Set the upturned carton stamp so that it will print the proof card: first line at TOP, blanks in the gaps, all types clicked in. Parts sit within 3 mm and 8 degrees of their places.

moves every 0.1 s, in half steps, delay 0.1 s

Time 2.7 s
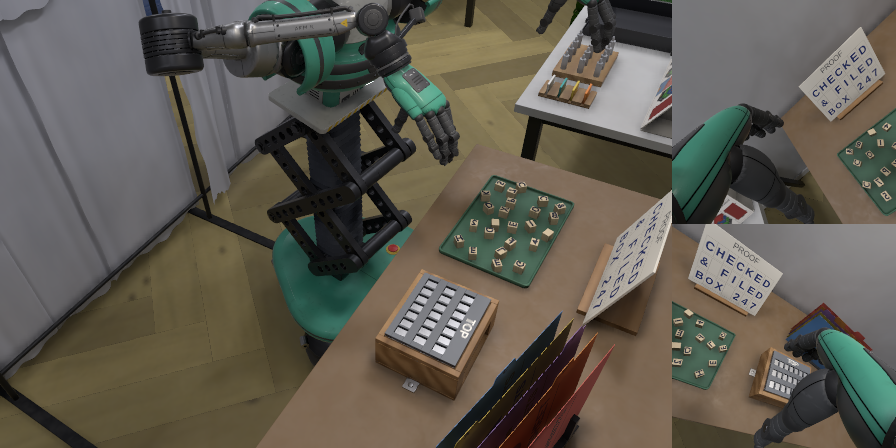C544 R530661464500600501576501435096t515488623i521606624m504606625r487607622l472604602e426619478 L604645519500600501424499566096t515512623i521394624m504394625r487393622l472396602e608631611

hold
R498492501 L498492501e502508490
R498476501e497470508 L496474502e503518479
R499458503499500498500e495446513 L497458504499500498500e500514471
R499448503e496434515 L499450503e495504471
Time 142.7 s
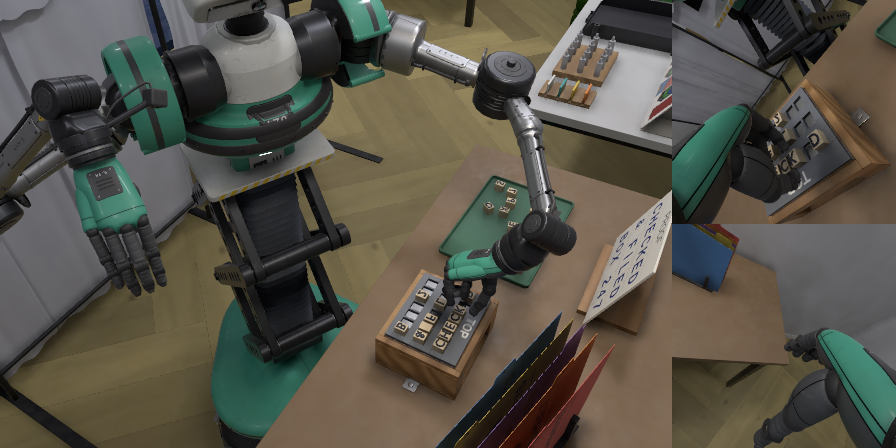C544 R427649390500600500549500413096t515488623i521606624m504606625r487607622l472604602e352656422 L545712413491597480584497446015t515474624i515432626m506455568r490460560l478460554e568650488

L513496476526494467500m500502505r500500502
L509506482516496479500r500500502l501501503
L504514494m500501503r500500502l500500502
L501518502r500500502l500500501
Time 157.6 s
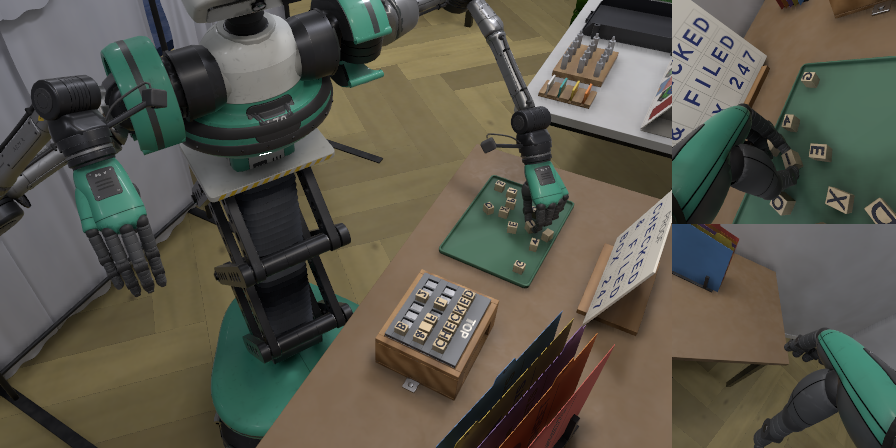C544 R427649390500600500549500413096t515488623i521606624m504606625r487607622l472604602e352656422 L594734484500600500473500596006t515468624i516438625m506457572r490460564l479461558e559637569

L500480500500498500500i501512496m500500497r500500497
L497452499501492502500m500500497r500500497l500500498
L494426496500486504500m500500497r500500497l500500498
L482398482502474508500e472490529
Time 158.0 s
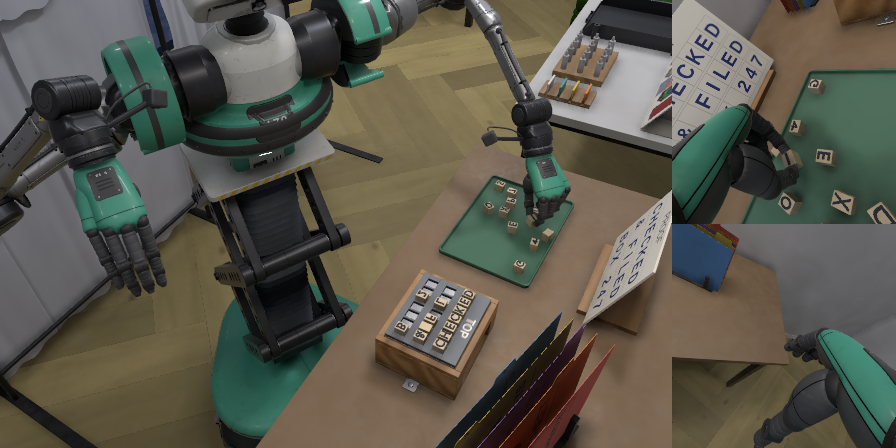C544 R427649390500600500549500413096t515488623i521606624m504606625r487607622l472604602e352656422 L594727484499600500470499595005t515468624i515439625m506456568r490460560l479460555e557636571

L467386463503464510500m500500497r500499497l500499498e480498518
L447404437503458510500e505504496
L428436415503458512500m500500497l500499498e535514466
L416460398501460511500
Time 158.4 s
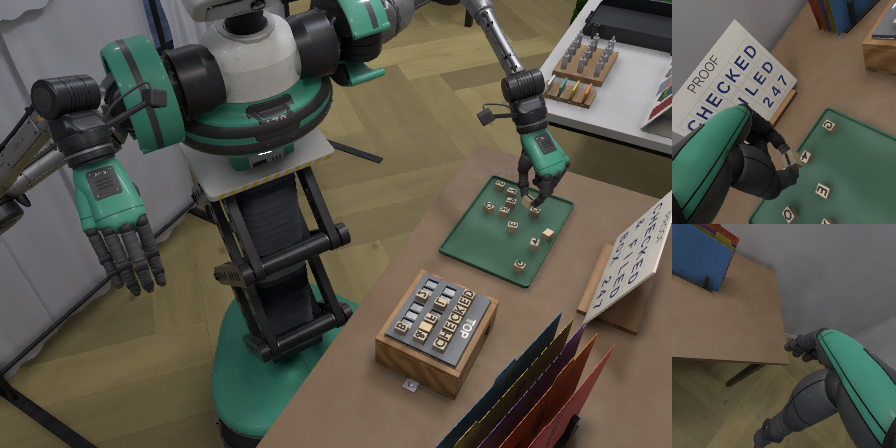C544 R427649390500600500549500413096t515488623i521606624m504606625r487607622l472604602e352656422 L585707474492600501446495584005t515468624i515439625m506456565r490459557l478459552e554635575

L411478394500464509500m500499498r500499499l500499499
L409488393500468509500
L407494394500470509500
L408498396499474507500m500499500r499499499
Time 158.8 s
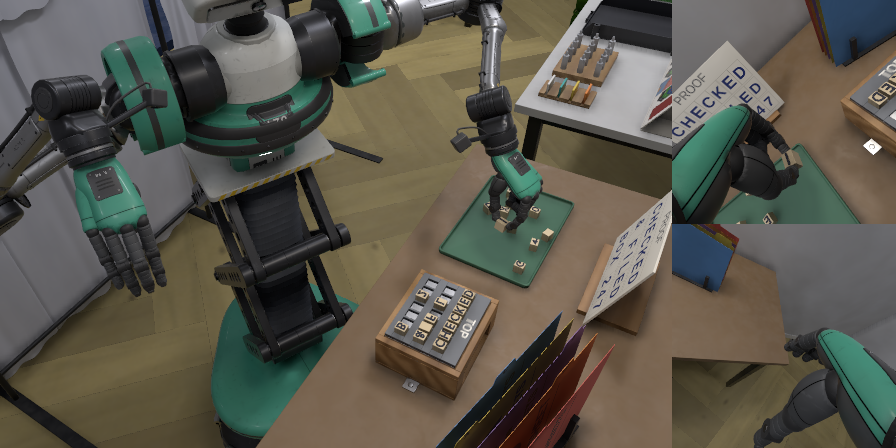C544 R427649390500600500549500413096t515488623i521606624m504606625r487607622l472604602e352656422 L566702451486599498427491568006t515468624i515439625m506455563r490458556l478458551e568639557

L408498396498478505500e538512344
L407498394498484505500e521508339
L408496396499488503500
L416506407499490503500
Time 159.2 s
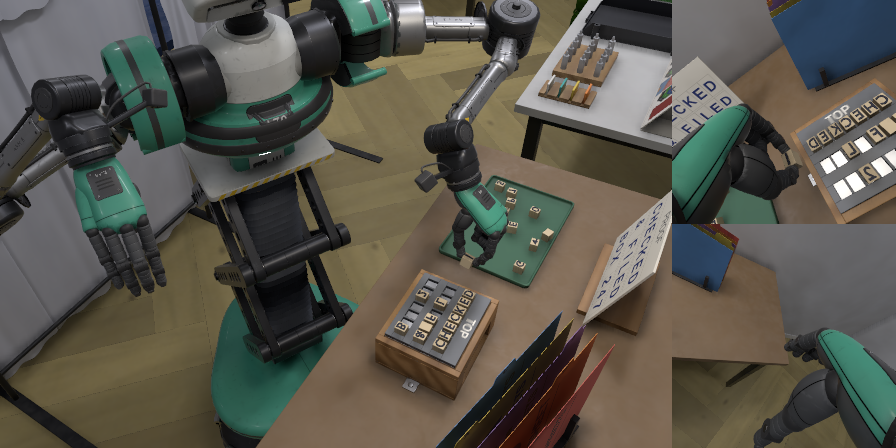C544 R427649390500600500549500413096t515488623i521606624m504606625r487607622l472604602e352656422 L547702429483598495418488557006t515468624i515439625m506455563r490457556l478458551e576641524

L429516421499494503500
L455530448498496501500
L478536477498498501500
L493530495e495506489
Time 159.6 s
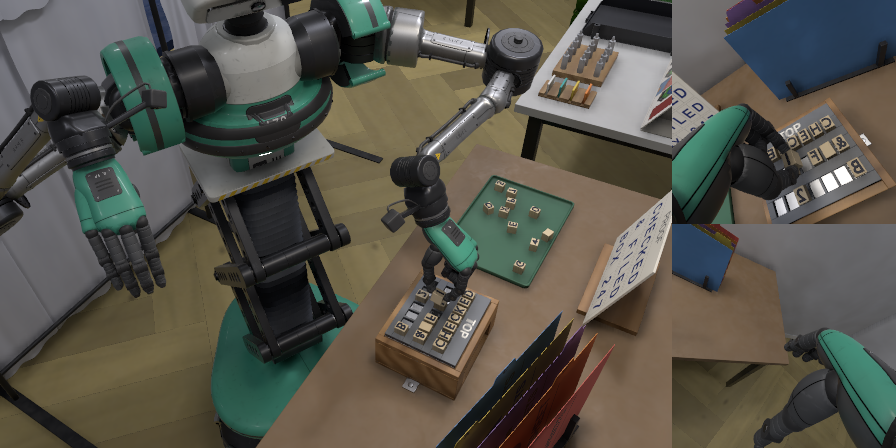C544 R427649390500600500549500413096t515488623i521606624m504606625r487607622l472604602e352656422 L534707414482598494416488553006t515468624i515439625m506455563r490457556l478458551e573646500

L500516500
hold
L501504502
hold
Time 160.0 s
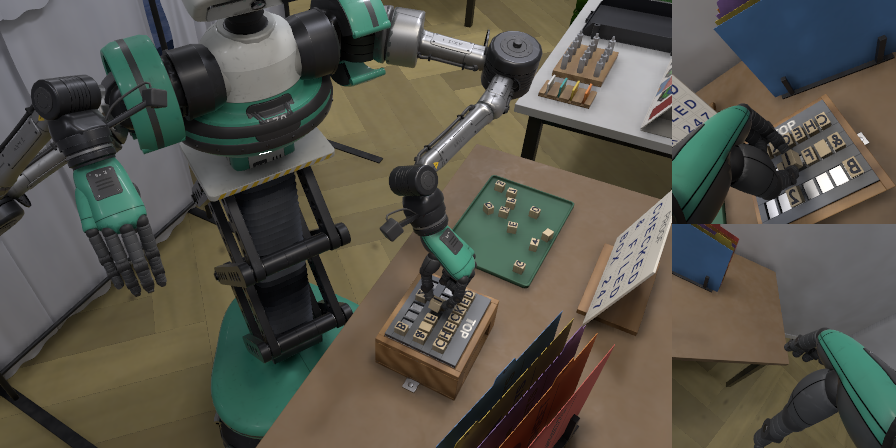C544 R427649390500600500549500413096t515488623i521606624m504606625r487607622l472604602e352656422 L534710414482598494416488553006t515468624i515439625m506455563r490457556l478458551e572646498

hold
L501508502497500499500
L501516502
L499518503
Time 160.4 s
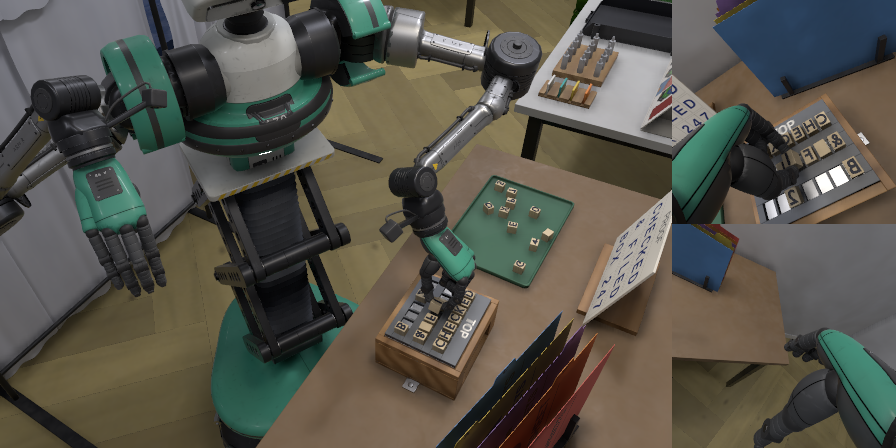C544 R427649390500600500549500413096t515488623i521606624m504606625r487607622l472604602e352656422 L534711414482598493416489553006t515468624i515438625m506455563r490457556l478458551e572647499

L500514500
L502510499
L503506501
L504504500499500498500
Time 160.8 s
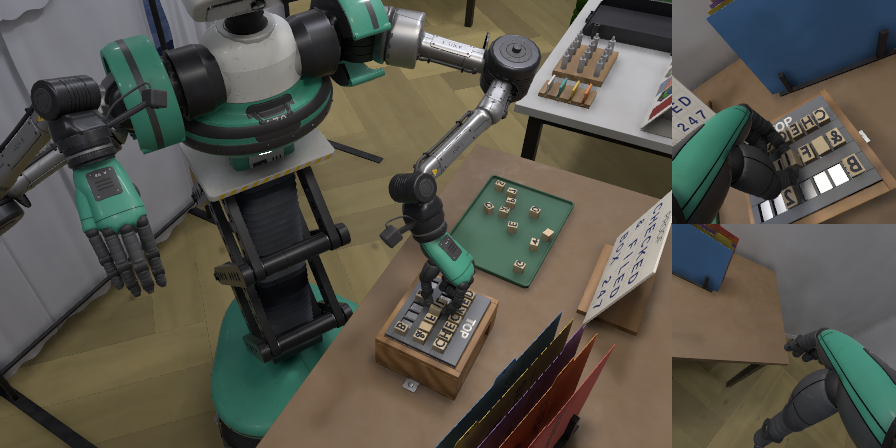C544 R427649390500600500549500413096t515488623i521606624m504606625r487607622l472604602e352656422 L534714414482598493416489553006t515468624i515438625m506455563r490457556l478458551e572648499

L504504500502500495500
L498504501505500487500
L495504498508500479500
L492506497508500476500
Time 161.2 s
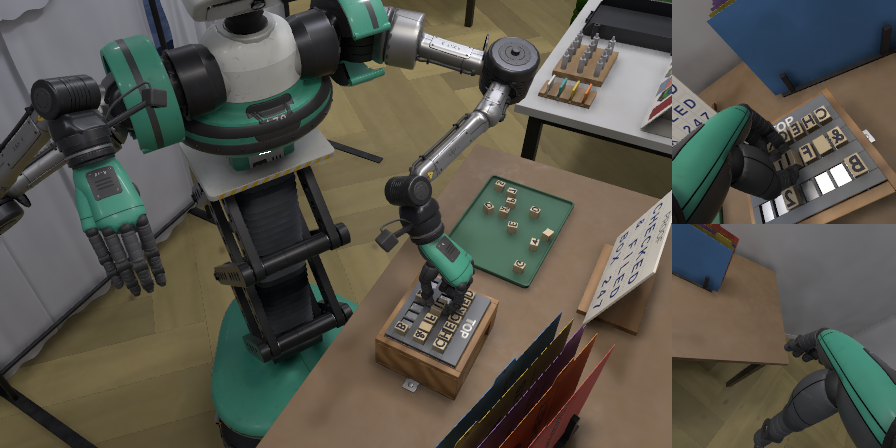C544 R427649390500600500549500413096t515488623i521606624m504606625r487607622l472604602e352656422 L535715414489599495415493553007t515468624i515439625m506455563r490457556l478458551e572649497

L492504497508500480500
L495502498506500488500
hold
L498498501499500498500
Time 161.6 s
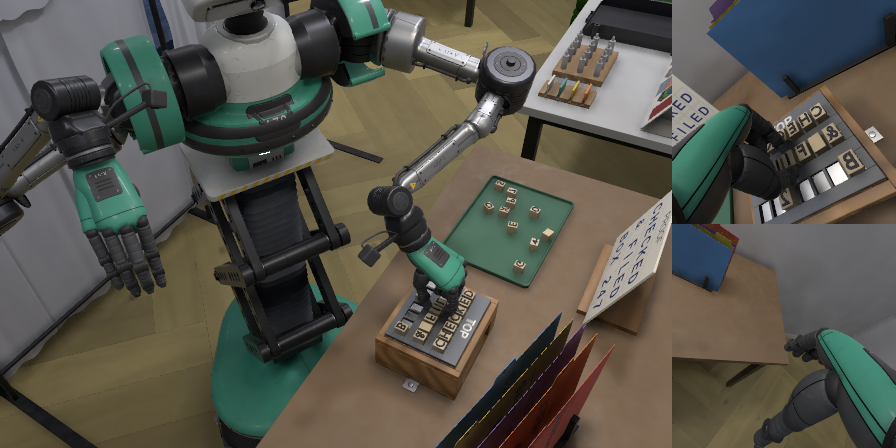C544 R427649390500600500549500413096t515488623i521606624m504606625r487607622l472604602e352656422 L534716414501600500415501553007t515468624i515439625m506455563r490457556l478458551e568649490

hold
hold
L500502500t500490497i501509497
Lt500497499i500503499
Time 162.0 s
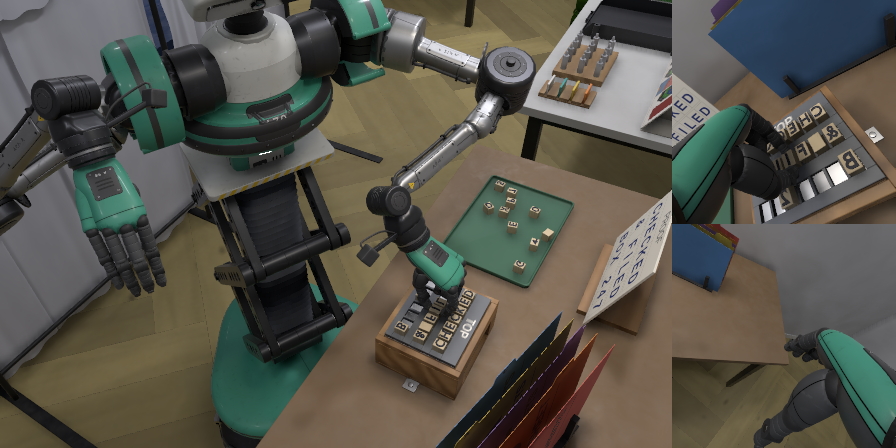C544 R427649390500600500549500413096t515488623i521606624m504606625r487607622l472604602e352656422 L534716414501600499415501553007t515468624i515439625m506455563r490457556l478458551e568649490

Lt500501500i500499500
Lt500501500i500499500
L498500501t500502500i500498500
L496498502t500502500i500497500
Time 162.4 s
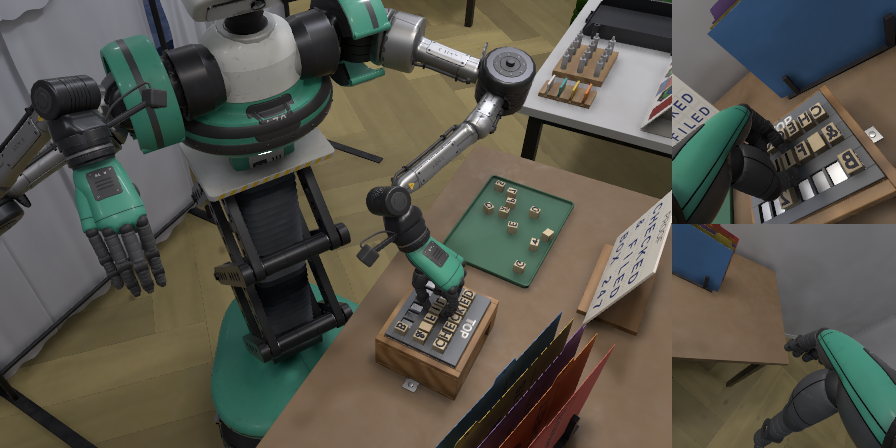C544 R427649390500600500549500413096t515488623i521606624m504606625r487607622l472604602e352656422 L534716414501600499415501553009t515470624i515437625m506455563r490457556l478458551e568649490

L498490501
L498482501501500502500
L499476503503500507500t501501500i500499500m500501502r500501502l500501501
L497478504508500512500t501502500i500499500m500502506r500501504l501502503e504486505
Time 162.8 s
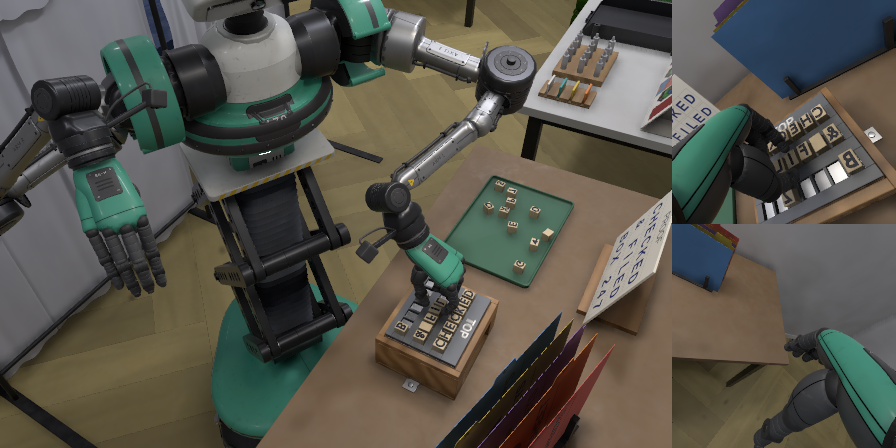C544 R427649390500600500549500413096t515488623i521606624m504606625r487607622l472604602e352656422 L533713414500600500415500553012t515472624i515434625m506455563r490457556l478458551e568649490

L489486510509500514500t500502500i500498500m500502507l501502506e504486503
L483496515508500512500m500502505r500501506l500501504
L485506511m500500505
L495514504m500499504r500501505l500500502
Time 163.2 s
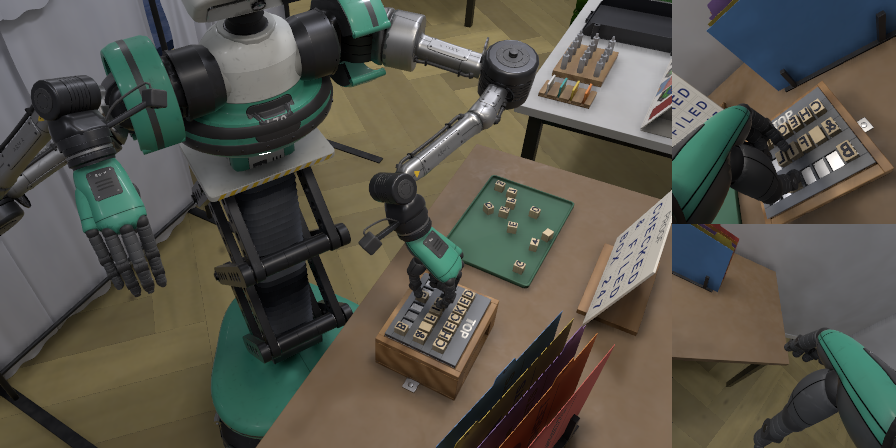C544 R427649390500600500549500413096t515488623i521606624m504606625r487607622l472604602e352656422 L530711416491599505415490552014t515474624i515432625m506458570r490459562l478460556e569647491

L500518500501500502500r500500502
L500522500i500499501m500499502r500500502
L499522503i499498502l501500501
hold
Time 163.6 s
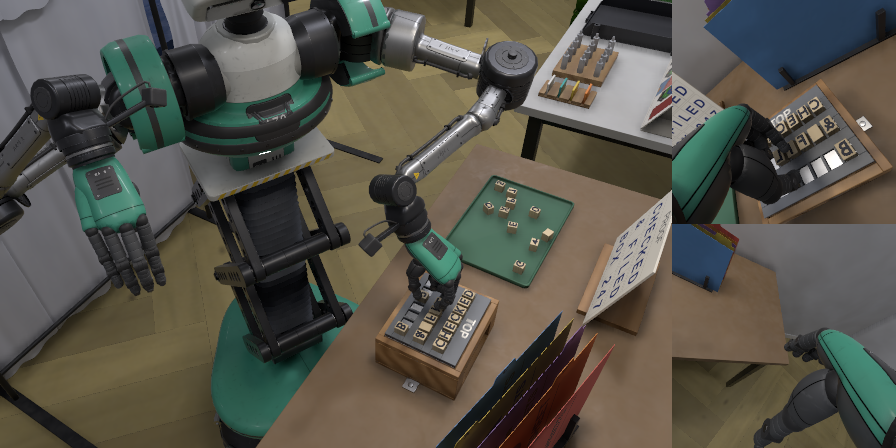C544 R427649390500600500549500413096t515488623i521606624m504606625r487607622l472604602e352656422 L530712416491600504415491552013t515474624i516435624m507456574r490460565l478460558e569648491

Li499496502
Li500495502l500501501
L497520504t500502501i500493502
L497514504i500492502
L497506504i499491501
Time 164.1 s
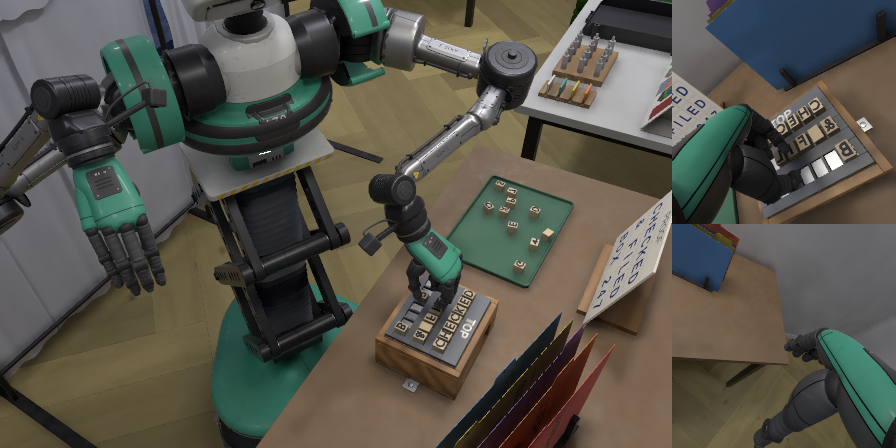C544 R427649390500600500549500413096t515488623i521606624m504606625r487607622l472604602e352656422 L530712416492600504415491552014t515475624i515435625m507456574r490460566l478461559e569648491

L503482507i499491501
L515456517504498505500
L543452548507496510500i500499500
L568468583510494515500i500504499e536476607
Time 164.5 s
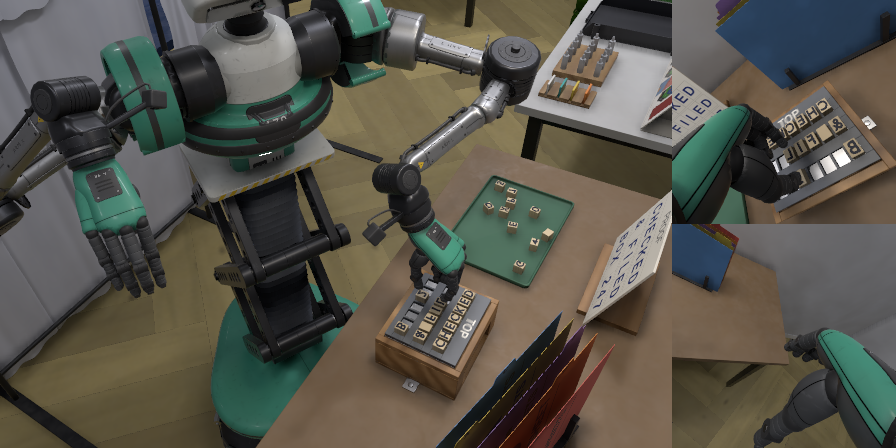C544 R427649389500600500549500413096t515488623i521606624m504606625r487607622l472604602e352656422 L532706419489599506415487551020t515476625i515426626m507456574r490460566l478461559e571646493

L583486600510492517500i500505499e533480633
L587496603510492517500e519486642
L587502603509492514500e504490642
L587502603507492510500e490484636
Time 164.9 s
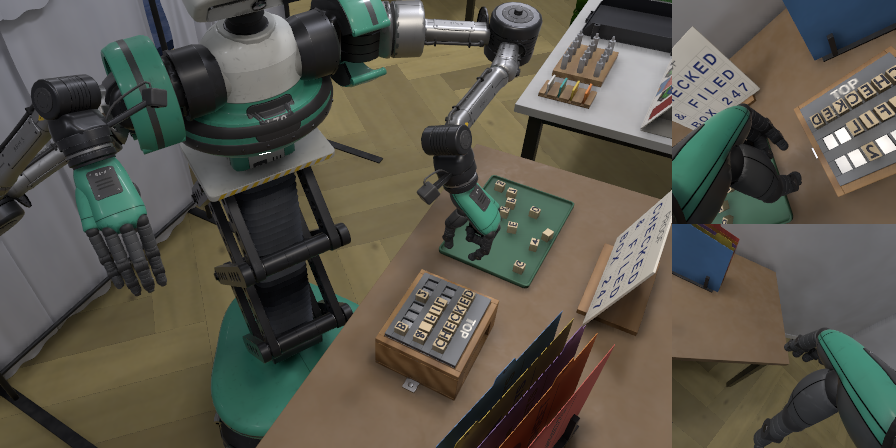C544 R427649390500600500549500413096t515488623i521606624m504606625r487607622l472604602e352656422 L549703440477597512415474545017t515476625i515430625m507456574r490460566l478461559e576642519

L583504604504490503500
L582504602498490496500
L583510604495490489500
L581516603494490483500
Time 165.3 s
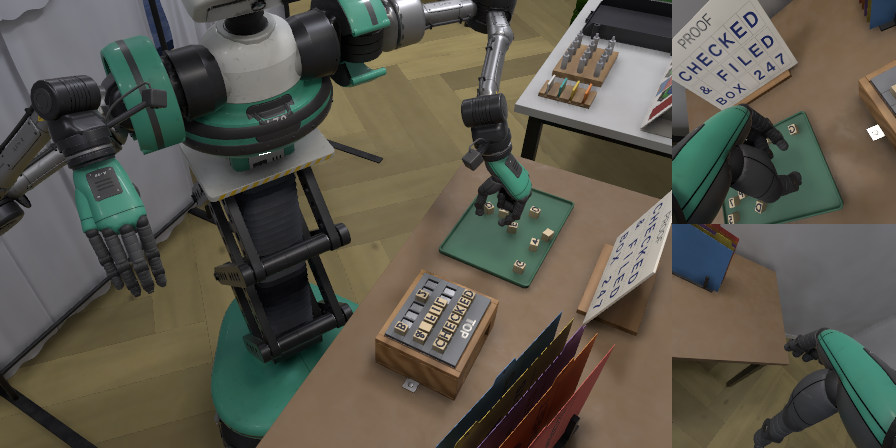C544 R427649390500600500549500413096t515488623i521606624m504606625r487607622l472604602e352656422 L567704462475596510412473539017t515476625i515430625m507456574r490460566l478461559e572639548

L574536598493490477500
L565556584491492476500
L546576558491494477500
L524584531492494479500e498508501
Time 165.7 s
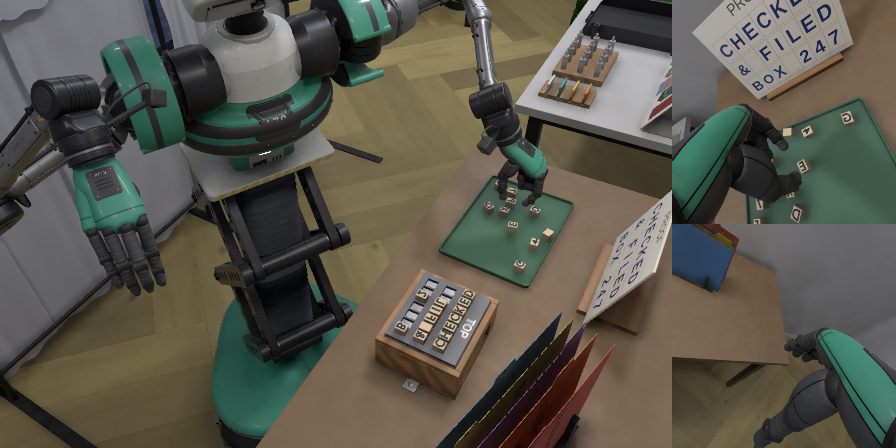C544 R427649390500600500549500413096t515488623i521606624m504606625r487607622l472604602e352656422 L582714482490599503407490534017t515476625i515431625m507456574r490460566l478461559e559636569

L508572512495496485500
L501550502495496489500
L497530499
L499514498
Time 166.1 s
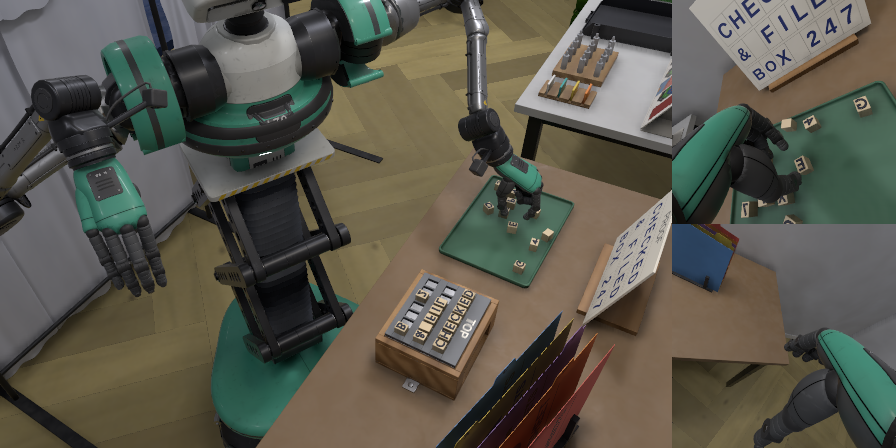C544 R427649390500600500549500413096t515488623i521606624m504606625r487607622l472604602e352656422 L584727484500600500405500532017t515476625i515431625m507456574r490460566l478461559e560637568

L500506500
hold
hold
hold
L499506498502502499500
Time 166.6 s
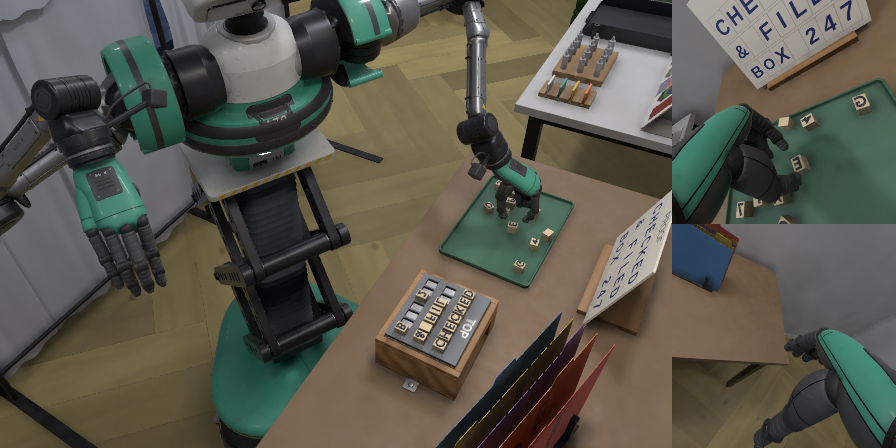C544 R427649390500600500549500413096t515488623i521606624m504606625r487607622l472604602e352656422 L584729484500600499405500532017t515476625i515431625m507456574r490460566l478461559e561637567

L497514499502504499500
L498520501
L500522500t500496500i500503500
L500518500t500494500i500505500
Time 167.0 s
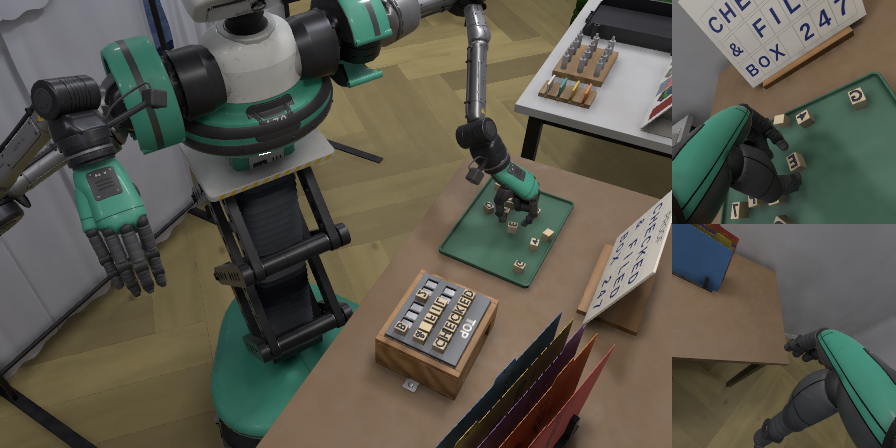C544 R427649390500600500549500413096t515488623i521606624m504606625r487607622l472604602e352656422 L584732484501600500406500533017t515476625i515431625m507456574r490460566l478461559e562638565

L500512500t500494500i500505500
L500506500t500494500i501505500
Li501505500
Lt500496499i500504499
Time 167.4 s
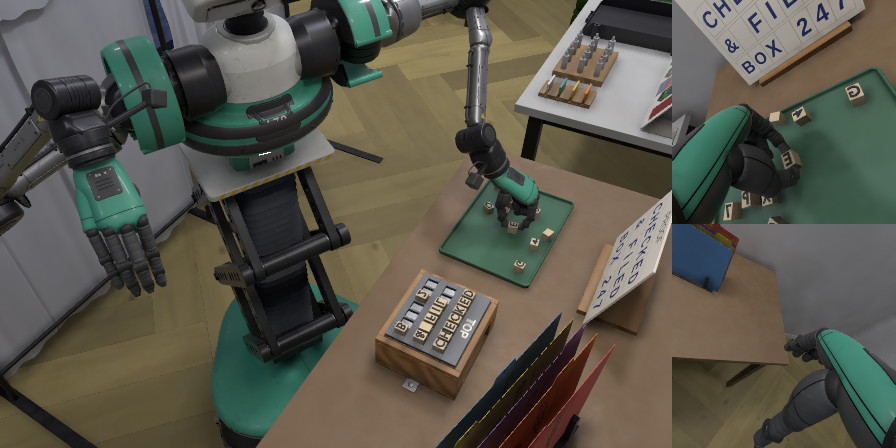C544 R427649390500600500549500413096t515488623i521606624m504606625r487607622l472604602e352656422 L584734484501600500406501533008t515469625i515436626m507456574r490460566l478461559e563638564

Lt501491497i501509497m500500498r500500498l501499498
Lt501486495i502512496m500500497r500500497
Li502512496m500500497l501499497
Li502512496m500500497r500500497
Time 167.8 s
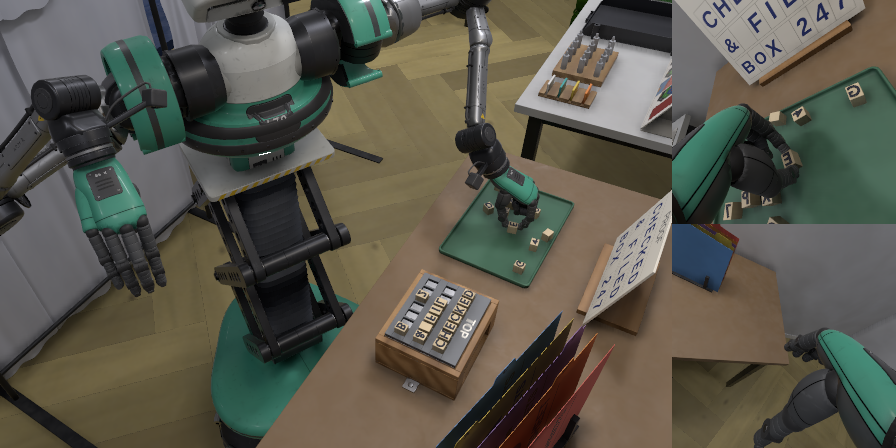C544 R427649390500600500549500413096t515488623i521606624m504606625r487607622l472604602e352656422 L584734484501600500406500533005t515467624i516438625m507456572r490460564l479460557e563638564

L500494500i502513496m500500497r500500497l501500498
L500482500501500502500t501487496m500500497l500500498
L500454500501502506500m500500497r500500497l500500498
L498424496503502510500
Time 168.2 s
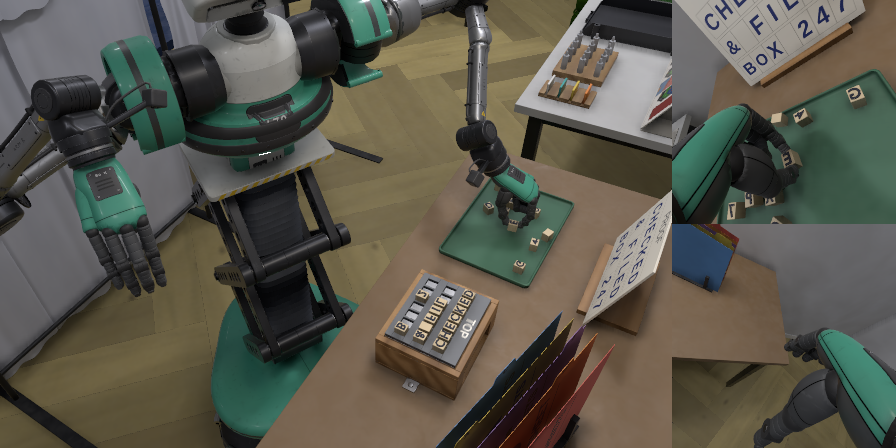C544 R427649390500600500549500413096t515488623i521606624m504606625r487607622l472604602e352656422 L584732484499600501406499533005t515467624i516438625m507456568r490460561l479460555e563638565

L490398483504504518500m500500497r500499497l500499498
L478386464506508526500
L458402436506510531500m500500497r500499498l500499498
L437430410506510531500
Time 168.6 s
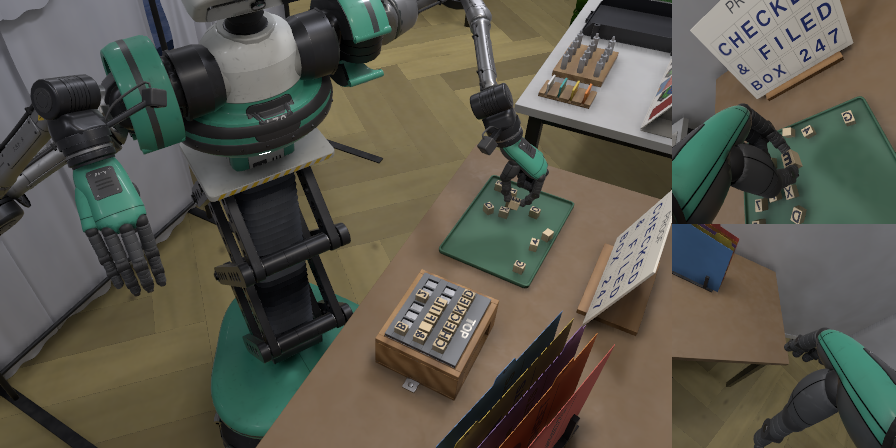C544 R427649390500600500549500413096t515488623i521606624m504606625r487607622l472604602e352656422 L580710479485599503408485537005t515467624i516438625m507456565r490459558l478459552e558635570

L427460393503510525500
L421478387500512518500m500499499r500499499l500499499
L417490387495510509500
L415494388492508502500e540514379
